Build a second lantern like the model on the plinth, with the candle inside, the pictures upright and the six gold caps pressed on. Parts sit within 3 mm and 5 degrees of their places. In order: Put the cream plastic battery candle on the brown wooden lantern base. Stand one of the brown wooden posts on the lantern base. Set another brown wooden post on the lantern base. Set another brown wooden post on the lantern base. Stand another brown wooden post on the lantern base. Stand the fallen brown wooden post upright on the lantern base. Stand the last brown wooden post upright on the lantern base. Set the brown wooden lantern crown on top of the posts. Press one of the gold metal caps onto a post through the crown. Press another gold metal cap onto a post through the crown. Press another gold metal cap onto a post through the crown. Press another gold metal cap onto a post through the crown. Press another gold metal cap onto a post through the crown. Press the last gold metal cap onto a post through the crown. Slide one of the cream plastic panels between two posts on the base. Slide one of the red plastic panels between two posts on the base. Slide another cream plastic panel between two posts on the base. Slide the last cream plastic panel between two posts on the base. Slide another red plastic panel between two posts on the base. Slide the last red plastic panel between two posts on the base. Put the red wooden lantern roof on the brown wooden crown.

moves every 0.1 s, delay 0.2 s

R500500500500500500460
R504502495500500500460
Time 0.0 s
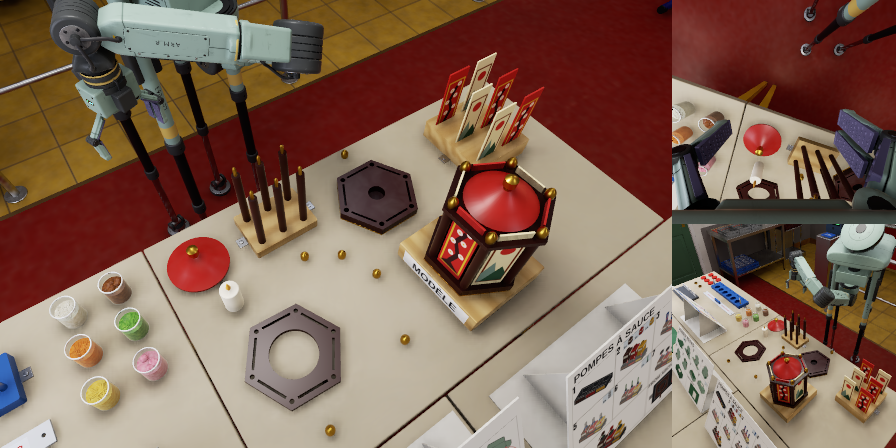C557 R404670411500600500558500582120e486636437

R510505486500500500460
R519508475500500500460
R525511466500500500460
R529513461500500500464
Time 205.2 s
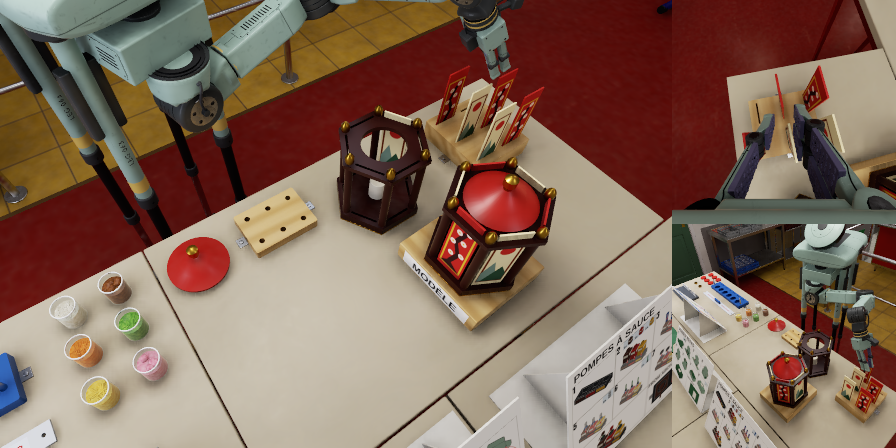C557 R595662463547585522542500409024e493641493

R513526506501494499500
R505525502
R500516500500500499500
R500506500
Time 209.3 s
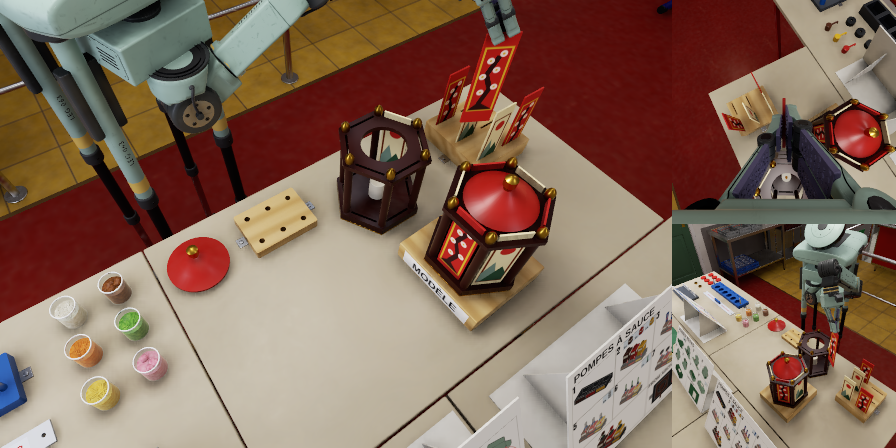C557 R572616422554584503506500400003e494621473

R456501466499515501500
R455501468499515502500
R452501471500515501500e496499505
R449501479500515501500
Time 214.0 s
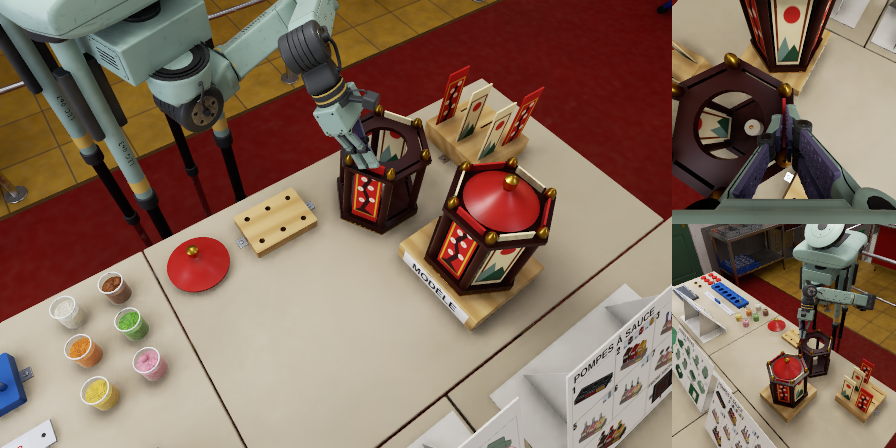C557 R521672400548585476457499410003e490649500

R500499501500500500518
R500498500
R500498500
hold
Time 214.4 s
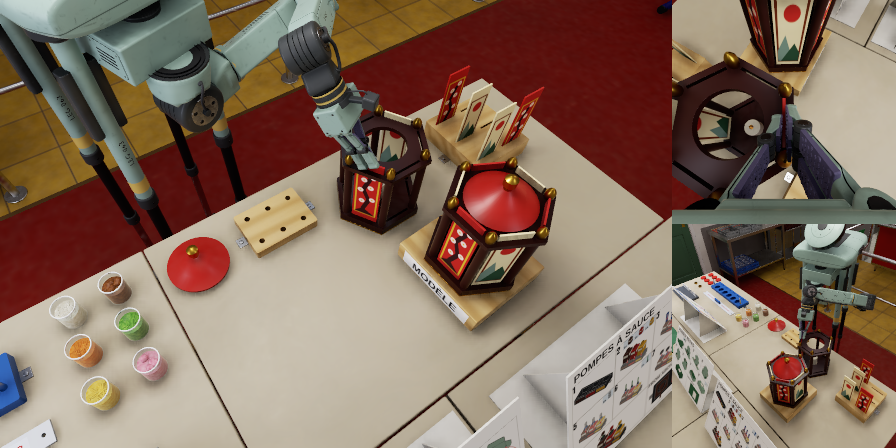C557 R521672400548585476457499410005e490649500

hold
hold
hold
hold
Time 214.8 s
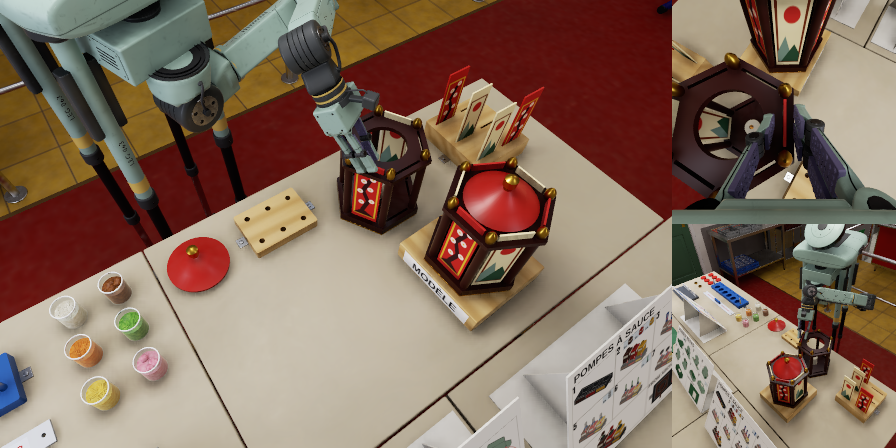C557 R521672400548585476457499410024e490649500

R500489500
R499479500
R499474499
R499476499
R500485500
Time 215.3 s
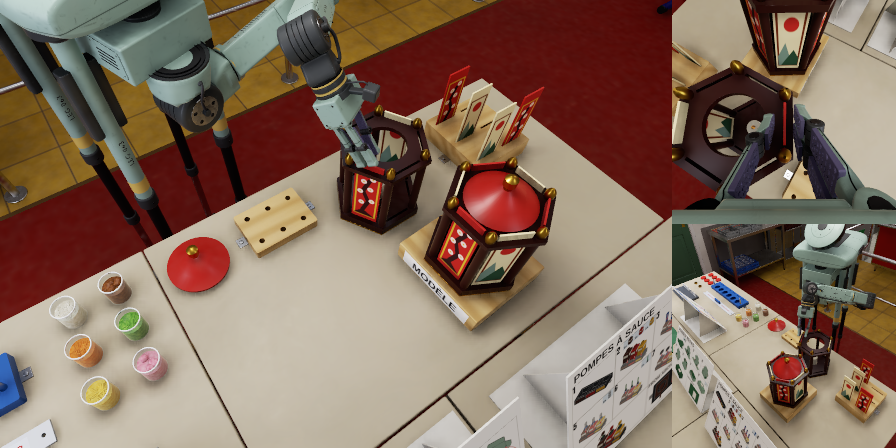C557 R520666400548585476457499410024e490647500

R500494500
R500500500499500500500
hold
hold
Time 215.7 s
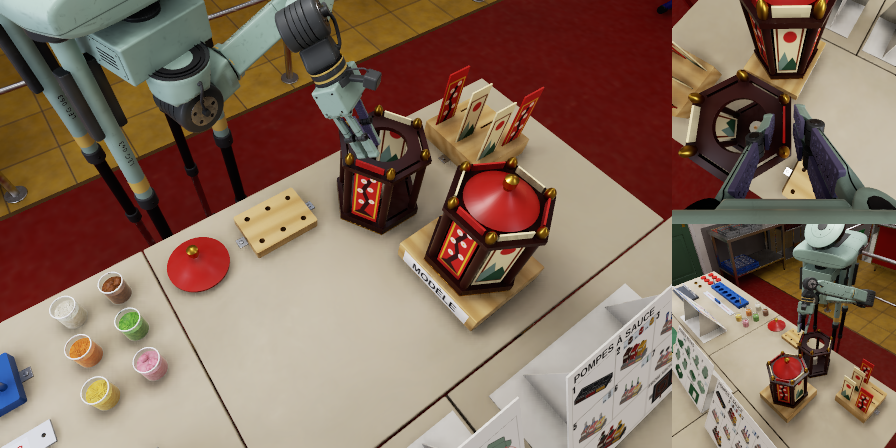C557 R520661400548585476457499410024e490643498

hold
B500502500
B500506500
R500500500 B501510500
B502514500
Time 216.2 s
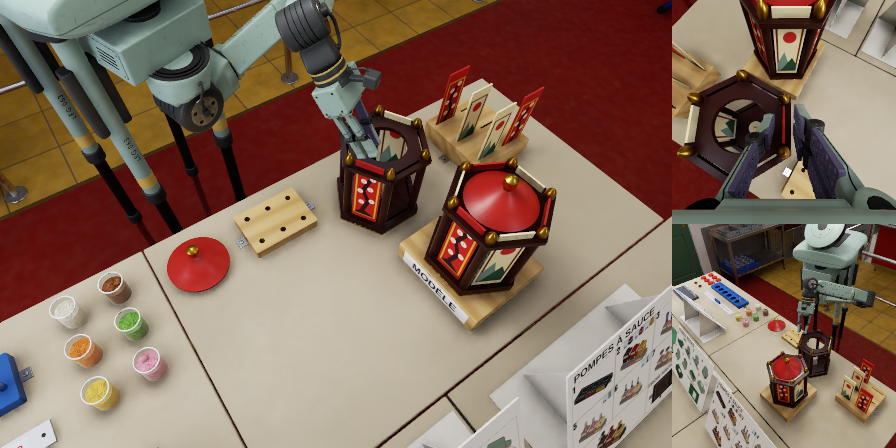C557 R520661400548584476457498410024e490644499

B502517500
B502522499
B502525499
B503529499
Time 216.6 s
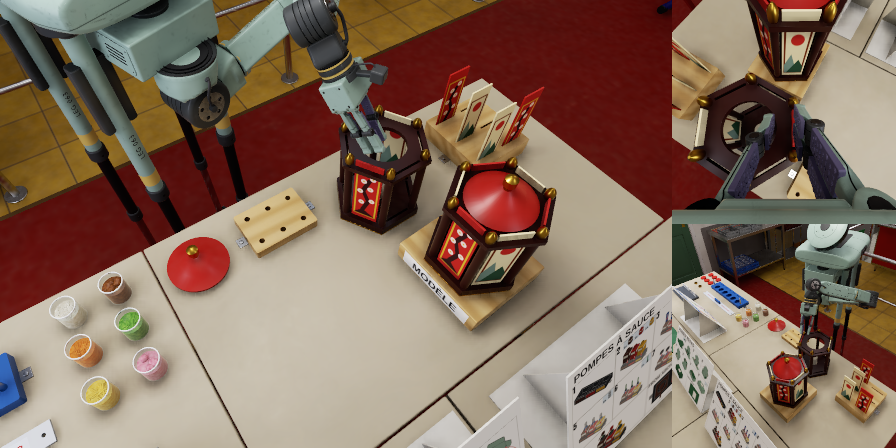C557 R524661404548584476457498410024e494643503

B503531500
B504534500
B504537499
B504539499
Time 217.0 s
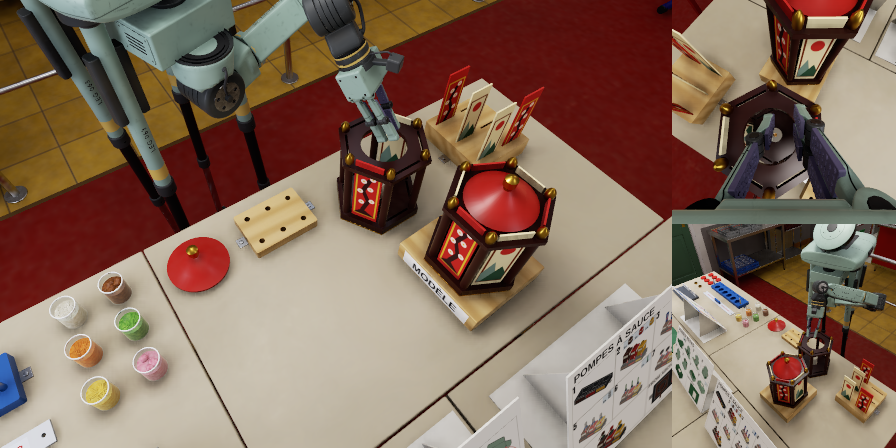C557 R532661412548584476457498410024e501643511

B504542499
B504544500
B505544499
B505545499
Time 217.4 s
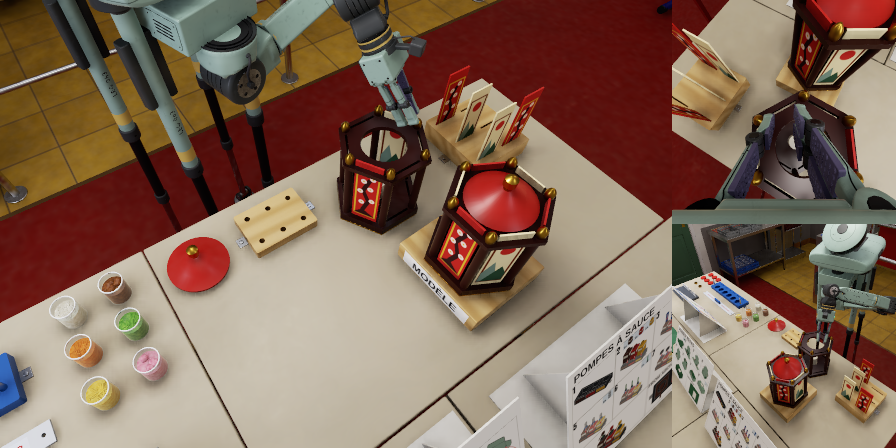C557 R543661423548584476457498410024e513643522

B505546499
B504547500
B505547499
B505545499
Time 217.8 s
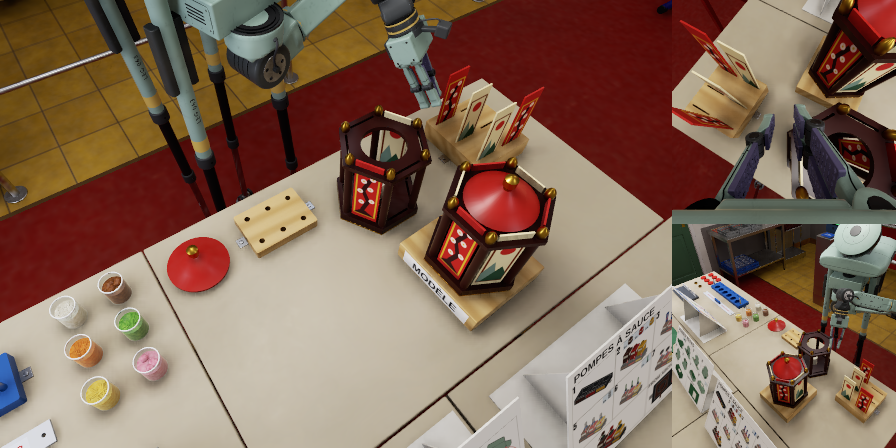C557 R556661436548584475457498410024e526643535

B505544499
B504544499
B504542499
B504541500
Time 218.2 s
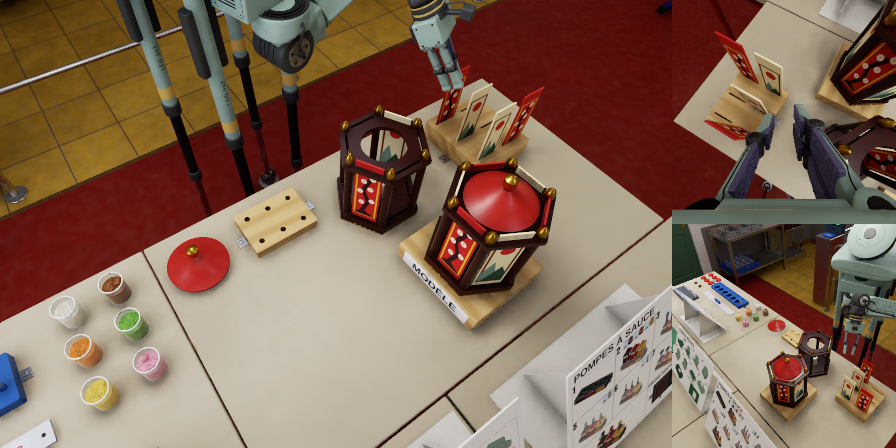C557 R569661450548584475456498410024e540643549

B504539500
B504537499
B504533499
B503531499
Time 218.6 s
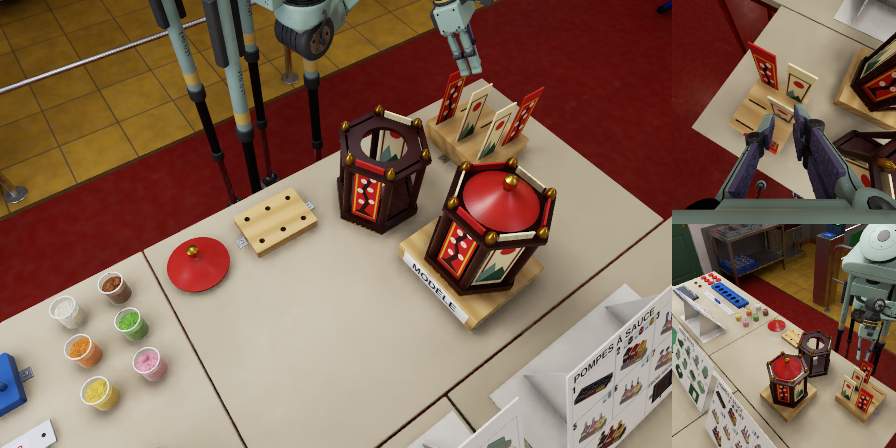C557 R581661462548584475456498410024e552643561

B503528500
B502524500
B502520500
B502516499
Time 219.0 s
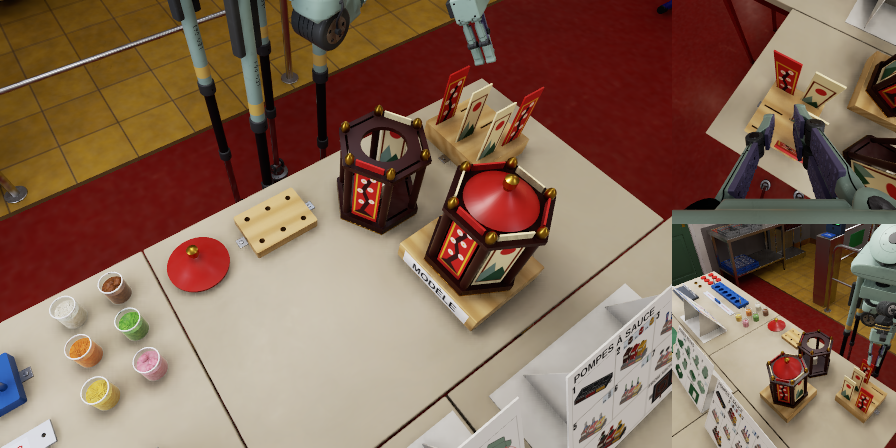C557 R590661471547584475456498410024e561643570

B501512500
B501508500
B500505500
hold
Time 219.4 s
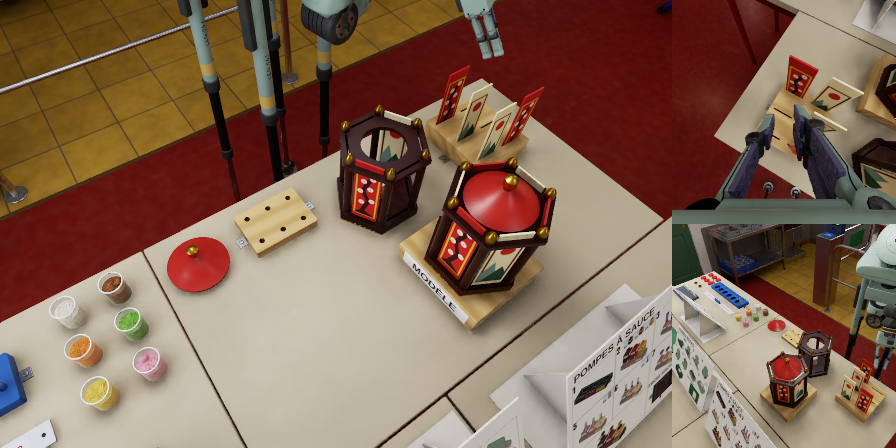C557 R595661476547584475456498410024e566643575

hold
hold
hold
hold
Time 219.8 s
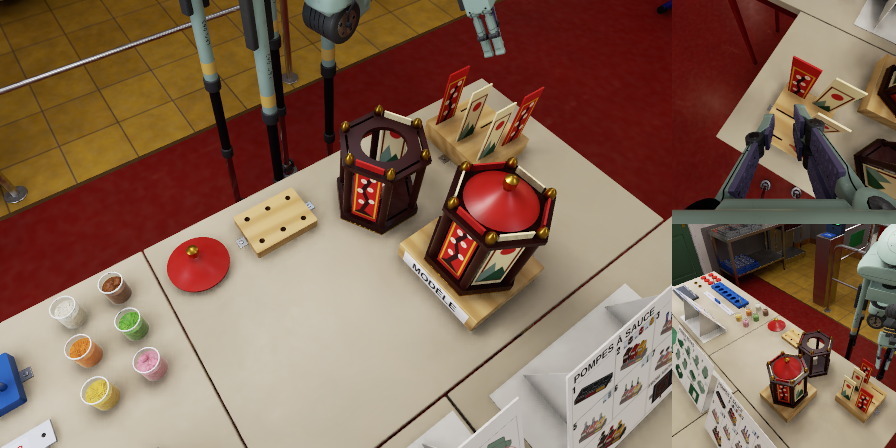C557 R596661477548584475456498410024e567643576

R500500499500504500500
R499500497500509500500
R499499495500514500500
R498499494500517500500
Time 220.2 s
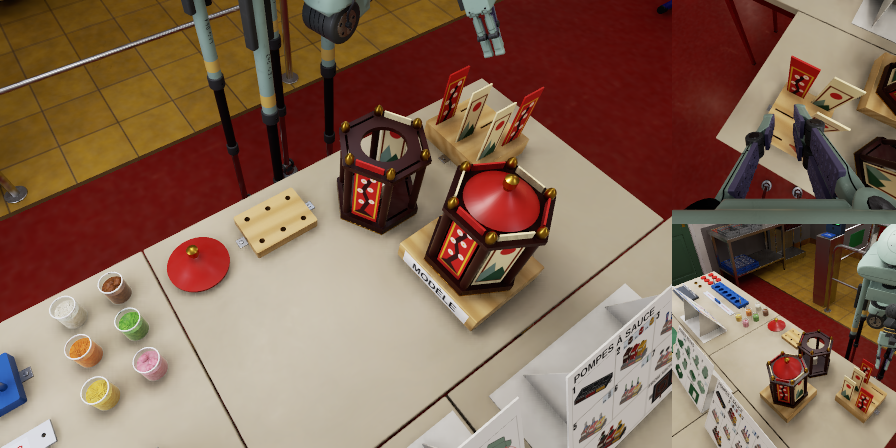C557 R596661477547584473453498412024e567644576

R498499493500519500500
R498500493500520500500
R499500493500520500500
R499500493500520500500
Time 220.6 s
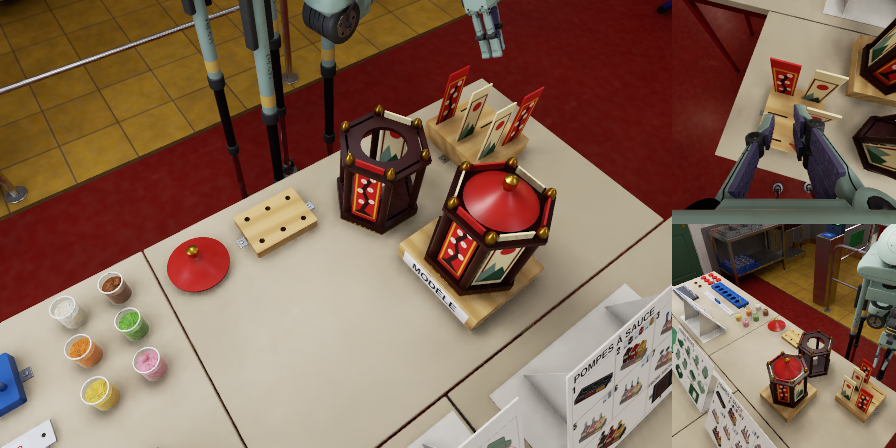C557 R595661474539584463433498426024e569651577

R498499493500519500500
R498499493500520500500
R498499494500519500500
R498500494500519500500
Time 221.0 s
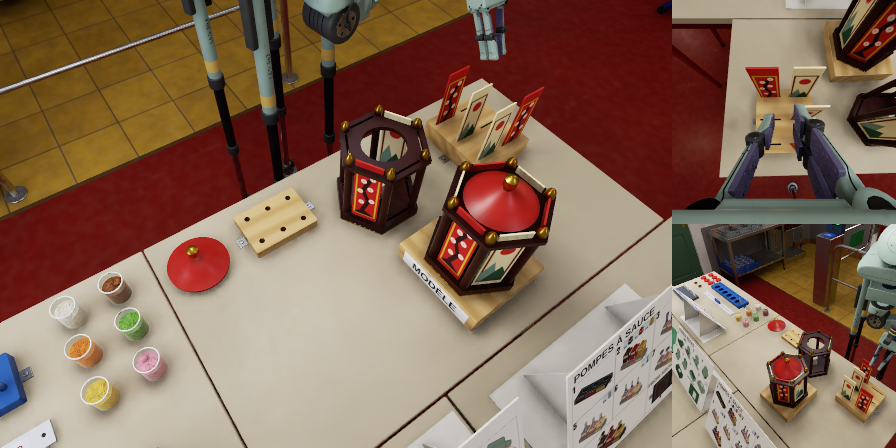C557 R594661471527584454414499448024e572658575

R498500494500519500500
R498500494501520500500
R498499493501520500500
R498499493500520500500
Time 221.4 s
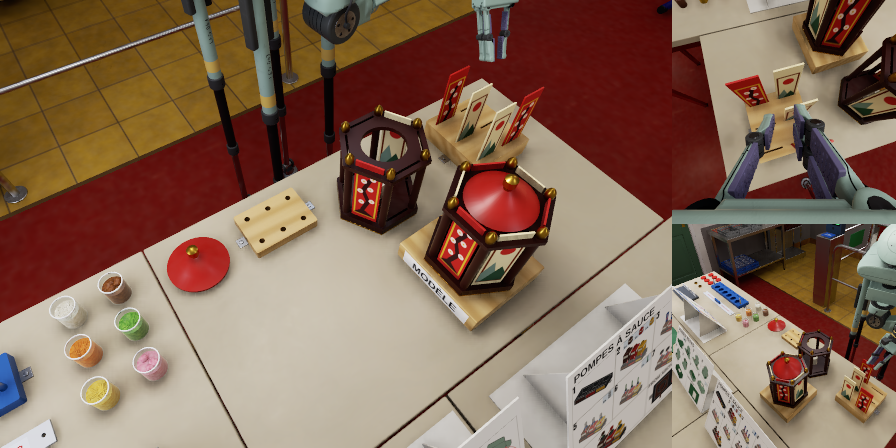C557 R594660469513584448403499474024e575663572

R498500494500519500500
R498500494500520500500
R498500494500519500500
R498500494500519500500e505495491
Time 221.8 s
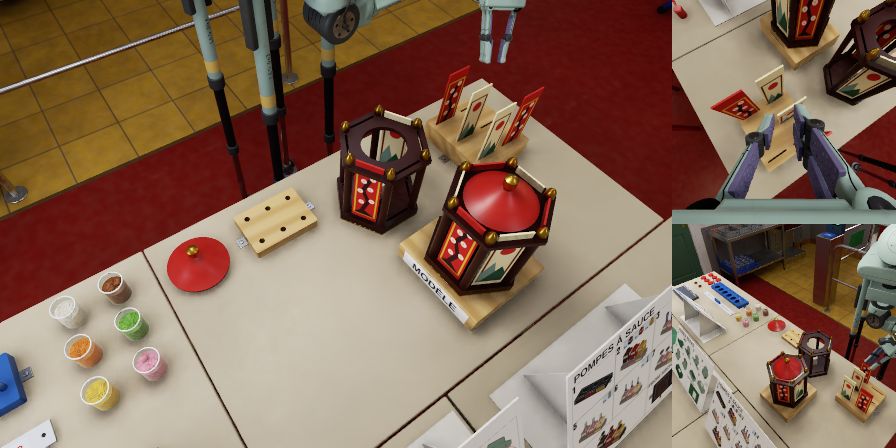C557 R593660466498585447400499503024e579667567

R498499494500519500500e504491492
R498499494500519500500e504488491
R498500494500519500500e504487490
R498499494500520500500e503484491
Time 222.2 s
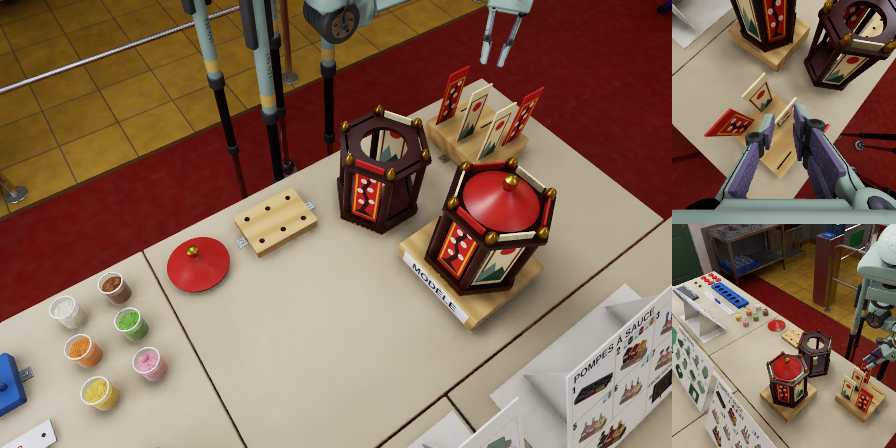C557 R592660464483585450405499531024e582666562

R498499494500520500500e503483490
R498499494500519500500e503483489
R498499494500519499500e503486489
R498500494500520499500e503484487
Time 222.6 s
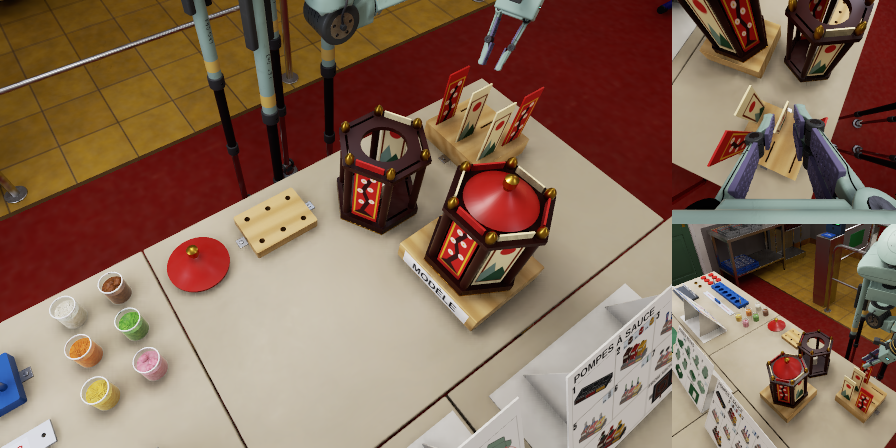C557 R591660461469585457417499556024e583660558

R498502494500519500500e503485486
R498506495500518500500e502486488
R499513497500513500500e500492496
R499519498500507500500e500500500
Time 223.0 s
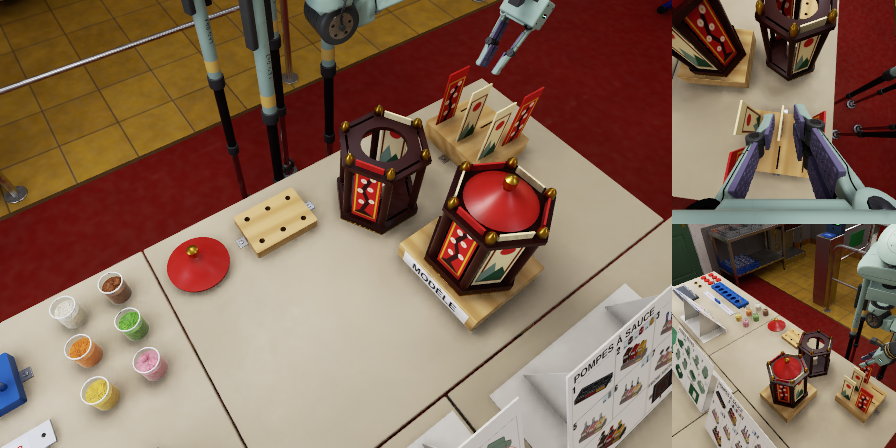C557 R590660459459585467436499577024e585653552

R500515499
hold
hold
hold
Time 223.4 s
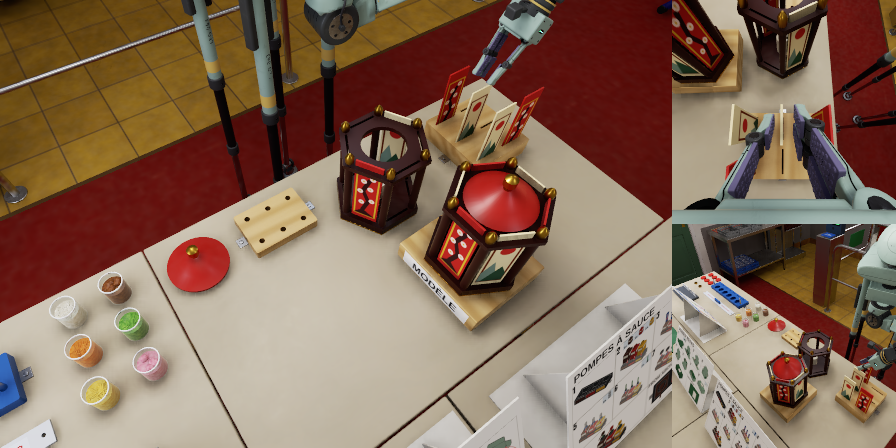C557 R590666458456585471444499583024e585652551

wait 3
R499507500
R499514500
R500518500
R500517500
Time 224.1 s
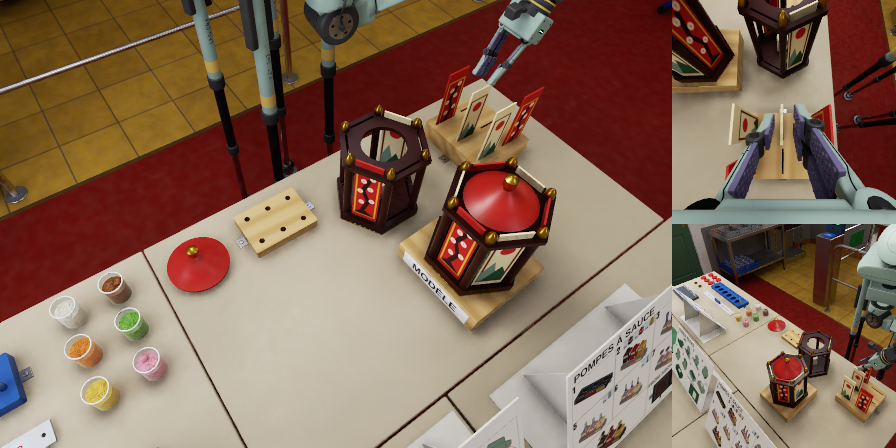C557 R590667458456585471443499582024e585653551

R500511500
hold
hold
hold
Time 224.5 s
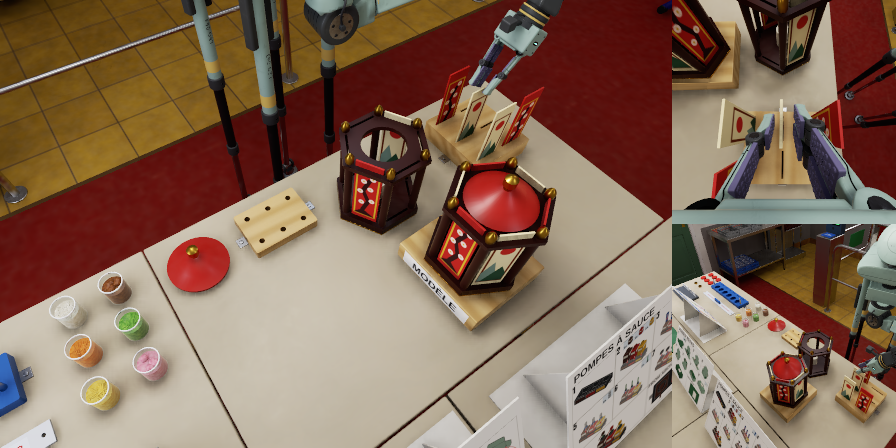C557 R590673458456585471443499582024e585657553

hold
hold
hold
R500500500500500500476
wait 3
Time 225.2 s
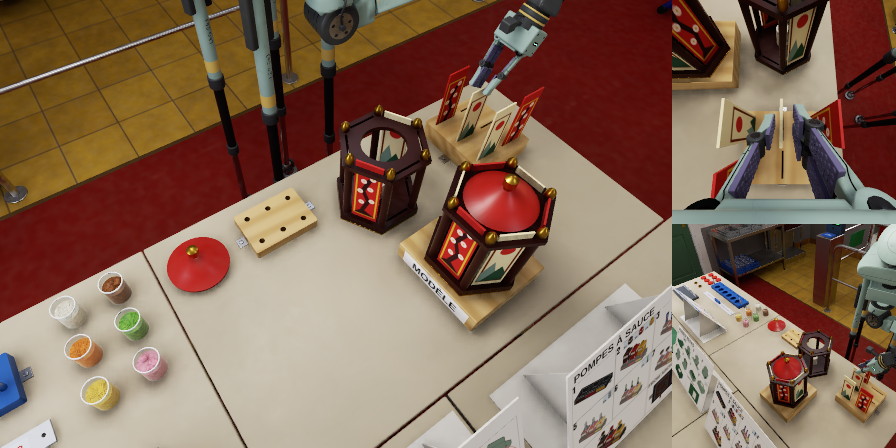C557 R590673458456585471443499582019e585657553

hold
hold
hold
hold
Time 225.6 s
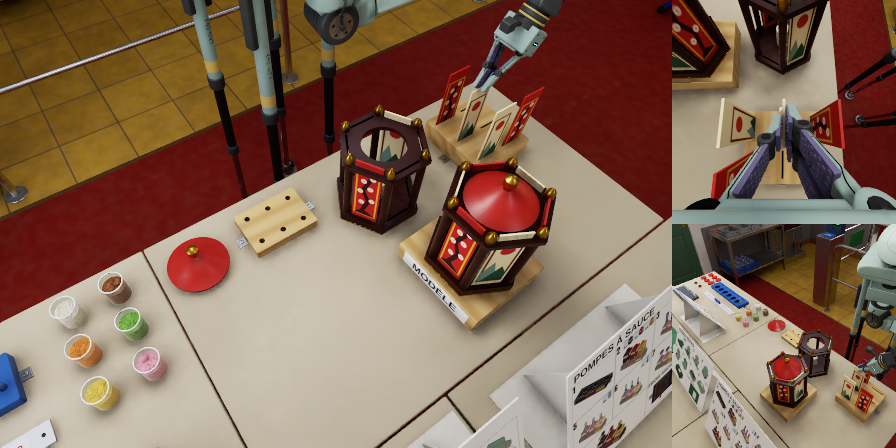C557 R590673458456585471443499582003e585657553

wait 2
R500489500
R500476500
R500461500
R499454499
R493451492e497468485
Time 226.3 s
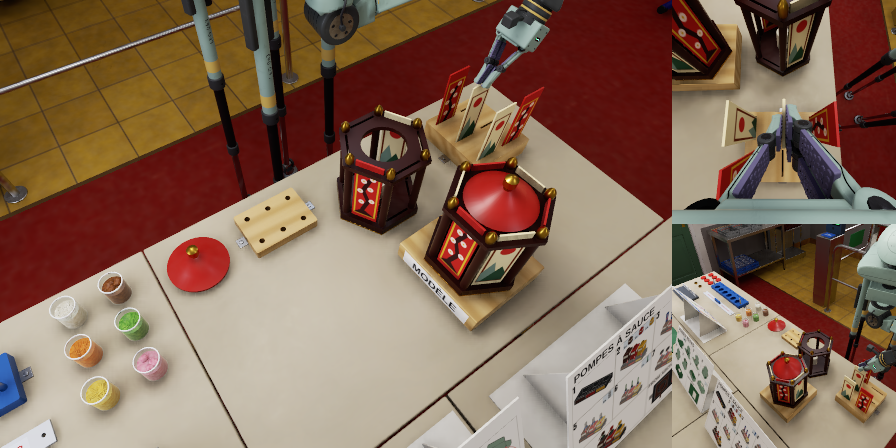C557 R590669458456585471443499582003e585655552

R487455484
R480460475
R476464471
R474467469
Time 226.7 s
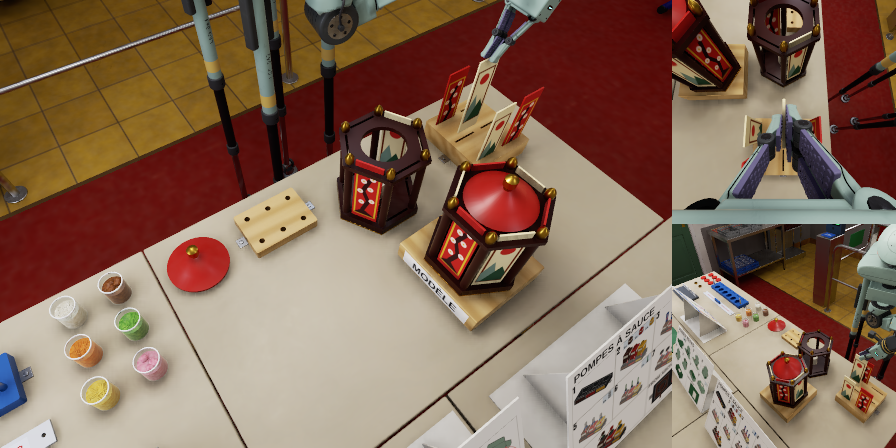C557 R587650455456585471443499582003e584642545

R474467469
R473468468
R473469467e491475468
R472472465e493482464
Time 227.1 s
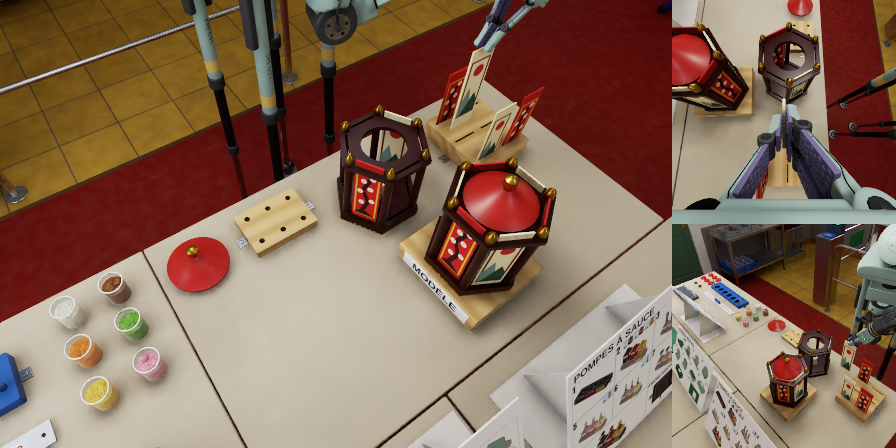C557 R577635443456585471444499583003e583632533

R470476463e495489459
R469482462500500501500e495492459
R468486461e495496457
R466489460e492496457
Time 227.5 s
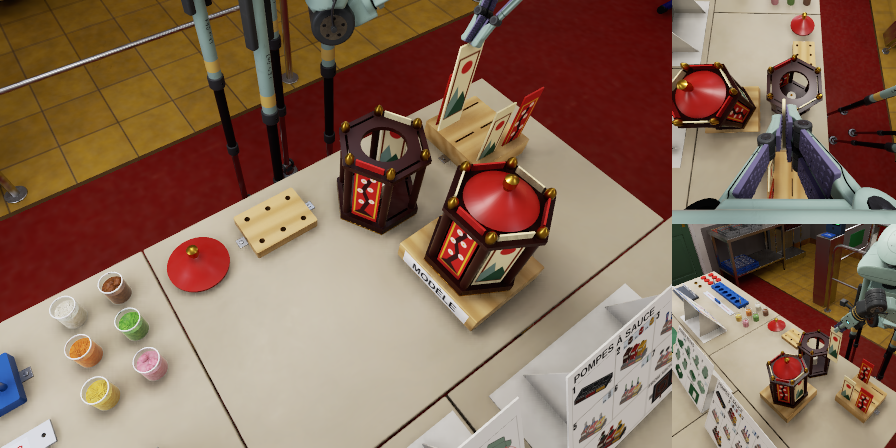C557 R565623428456585471444499583003e580625518

R467493460e489496461
R467496460e489500459
R470500464500499500500e491503463
R480510476
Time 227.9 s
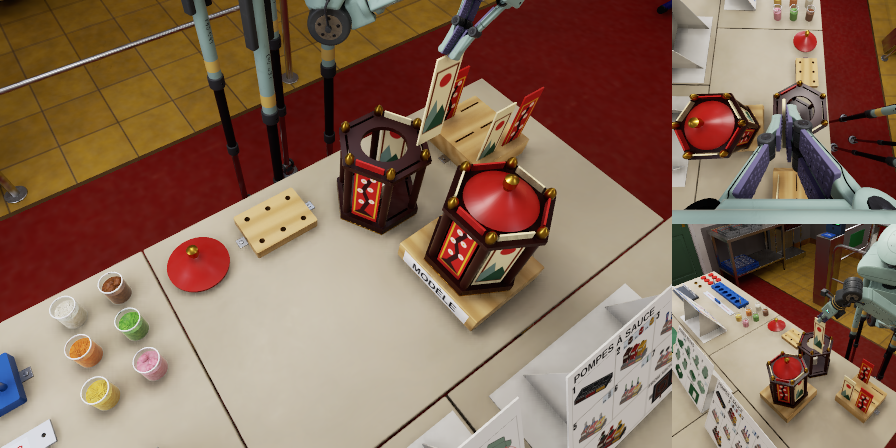C557 R552618412455585472444498583003e577622500

R492518491
R499514499
R501506501
hold
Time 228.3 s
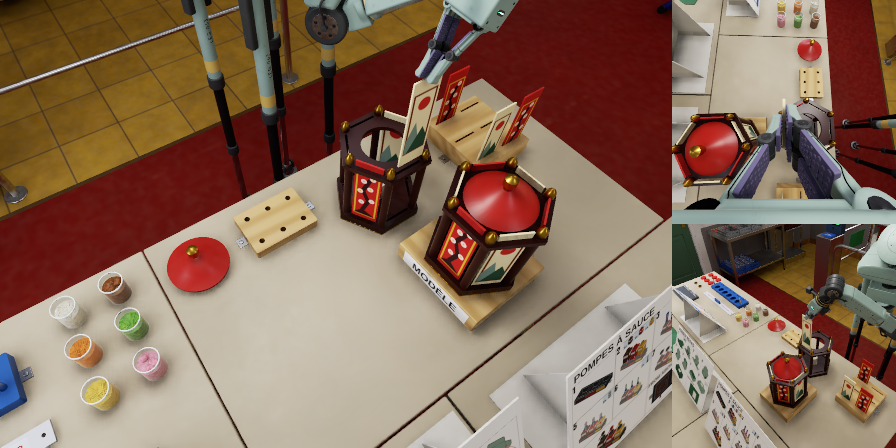C557 R543622401456585472443498582003e575624490

hold
hold
hold
hold
R500503499
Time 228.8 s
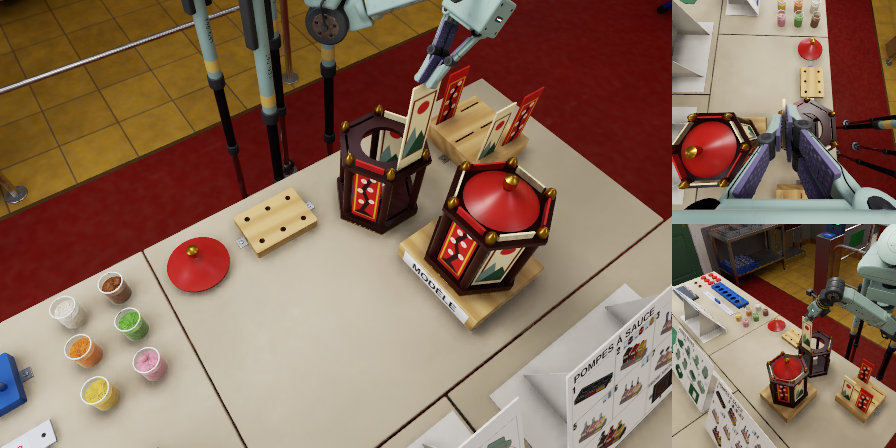C557 R543623401455585472443498582003e576625491

R500506499
R500508499
R500508500
R500505500
hold
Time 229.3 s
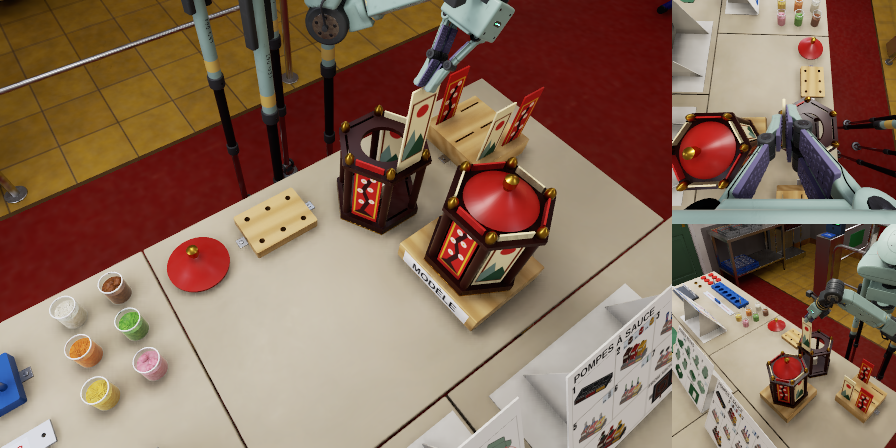C557 R543625401455585472443498582003e577627491

hold
R500511500
R500523500
R501536500
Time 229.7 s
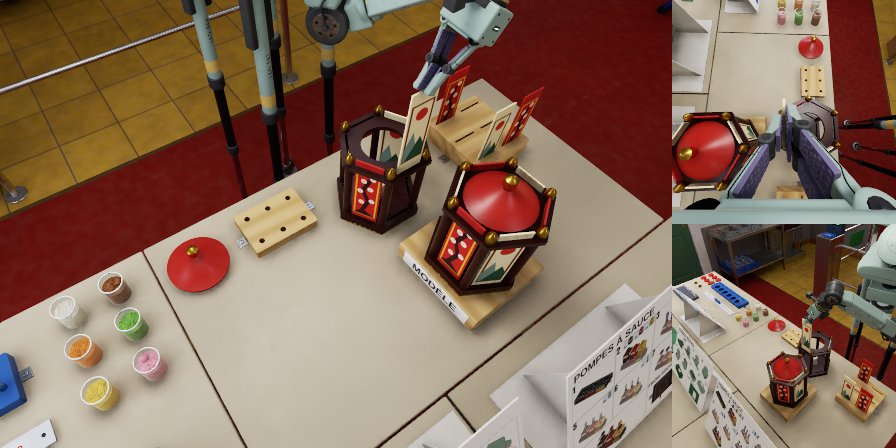C557 R543627401455585472443498582003e578627492

R501541500
R500545500
R500544500
R500545500
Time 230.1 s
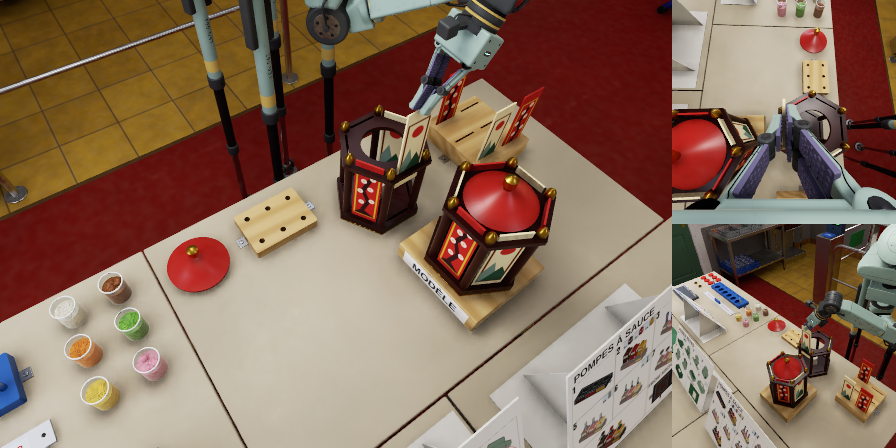C557 R543640401456585472443498582003e582635495

R500543500
R500538501
R500529501
R500520500
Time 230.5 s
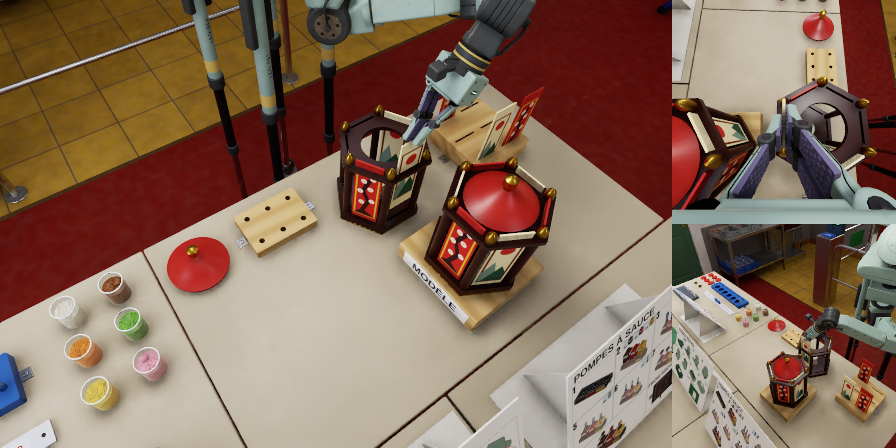C557 R543659401455585472443498582003e587645499

R500514500
R501508500
hold
hold
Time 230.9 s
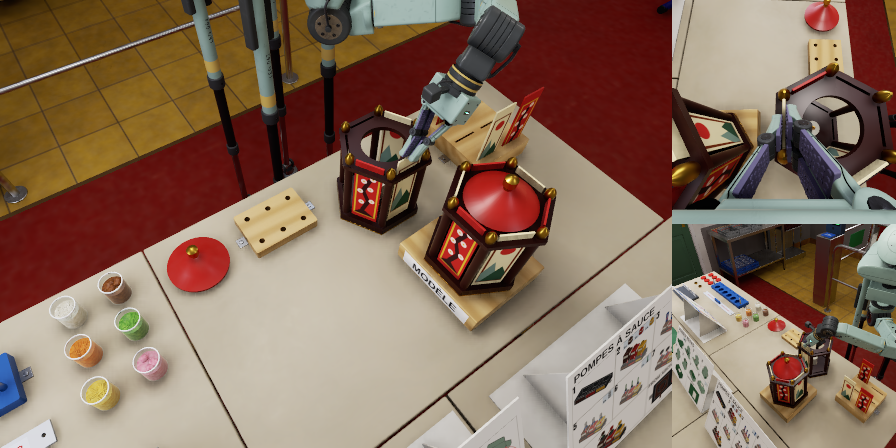C557 R543668401455585472443498582003e589650500

hold
hold
R500503500
R500506500
R500508500
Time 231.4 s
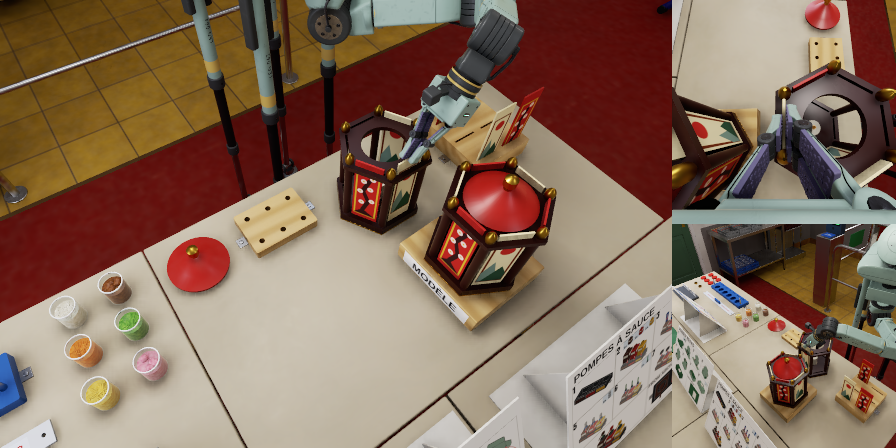C557 R543669401455585472443498582003e589650500

R500507500
R500505500
hold
hold
